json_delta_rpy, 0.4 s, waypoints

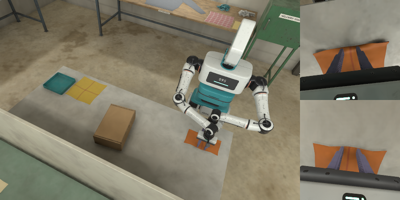R 462 38 21, -5 0 -100, -1 -100 0, 42. L 354 40 21, 4 1 -100, 1 100 1, 42. Base. Camera 1291 -120 1327, -62 -21 -75, -40 91 7

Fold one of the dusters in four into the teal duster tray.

{"right": {"position": {"x": -0.2, "y": -0.2, "z": -10.4}}, "left": {"position": {"x": -0.1, "y": 0.2, "z": -9.7}, "rotation": {"roll": 0.0, "pitch": -0.1, "yaw": 0.1}}, "base": {"forward": 0.2, "left": 0.0, "turn_left": 0.0}}
